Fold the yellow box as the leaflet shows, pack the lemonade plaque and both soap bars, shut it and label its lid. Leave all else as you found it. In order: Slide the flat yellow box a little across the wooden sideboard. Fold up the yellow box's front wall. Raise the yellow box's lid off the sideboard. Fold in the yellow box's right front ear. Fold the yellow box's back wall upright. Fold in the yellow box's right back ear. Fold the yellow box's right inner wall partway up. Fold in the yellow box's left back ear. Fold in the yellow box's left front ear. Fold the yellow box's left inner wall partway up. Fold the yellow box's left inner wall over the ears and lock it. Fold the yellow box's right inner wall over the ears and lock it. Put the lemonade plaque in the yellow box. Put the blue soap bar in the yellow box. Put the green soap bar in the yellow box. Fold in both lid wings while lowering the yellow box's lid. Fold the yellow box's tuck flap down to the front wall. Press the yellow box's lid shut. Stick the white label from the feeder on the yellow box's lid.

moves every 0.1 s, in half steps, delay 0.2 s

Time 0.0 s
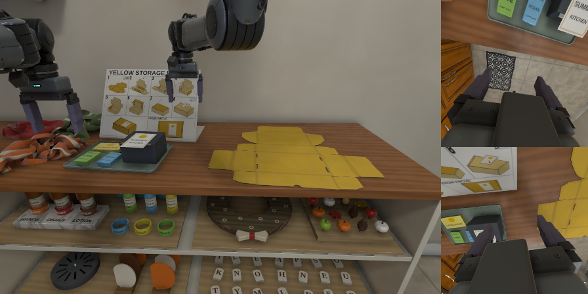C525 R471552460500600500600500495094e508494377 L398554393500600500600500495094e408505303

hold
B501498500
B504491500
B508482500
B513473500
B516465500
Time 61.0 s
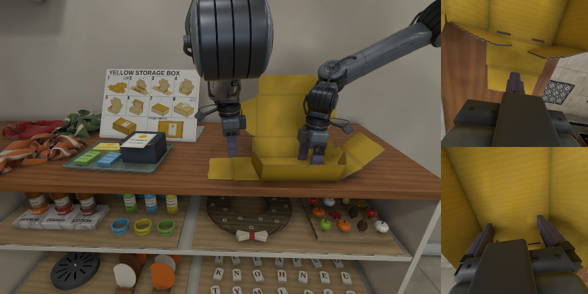C525 R571595417494600500501500600093e644492417 L511584417509600501499501400000e504501332

Le465506508
Le462506511
Le461506512
Le458506518
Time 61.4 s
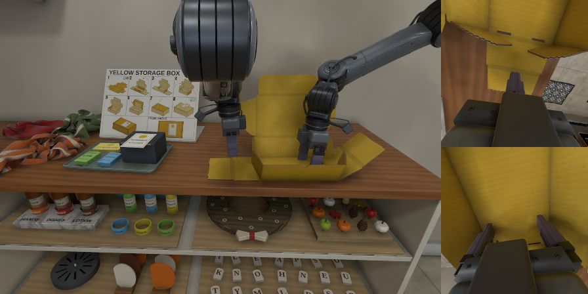C525 R571595417494600500501500600093e644492417 L511584417509600501499501400000e497502333

L497500501e457506521
Le453504524
Le448504526
Le443502531
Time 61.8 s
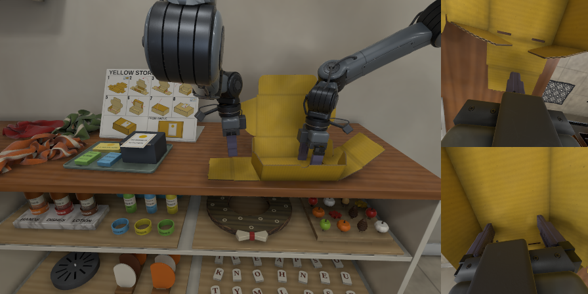C525 R571595417494600500501500600093e644492417 L511584417509600501499501400000e487503337

Le439498535
Le434496542
Le431492547
Le429488551
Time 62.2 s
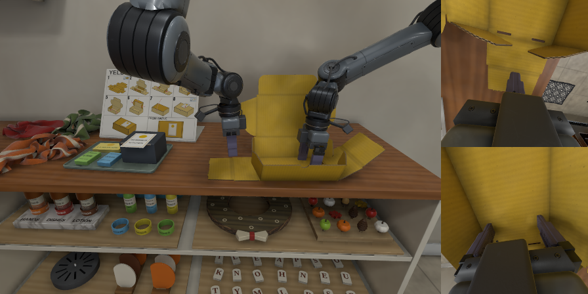C525 R571595417494600500501500600093e644492417 L511584417509600501499501400000e472502345

Le431484556
Le433480561
L498500499500500500540e436476565
L482502500499500502540e448476548
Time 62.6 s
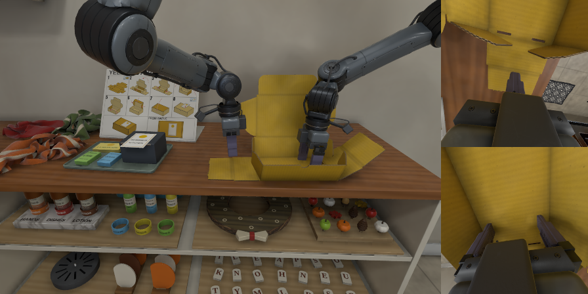C525 R571595417494600500501500600093e644492417 L511584417509600501499501400000e457499357

L458506500498502504540e463478522
L443508499498504504540
L438508499500504504540
L436510500499502506540
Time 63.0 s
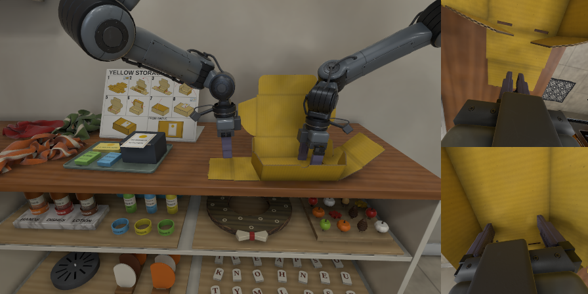C525 R571595417494600500501500600093e644492417 L504585418506600500497500400026e448493364

L436510500499502506500
L437508501501502507500
L440508500501504507500
L461522499
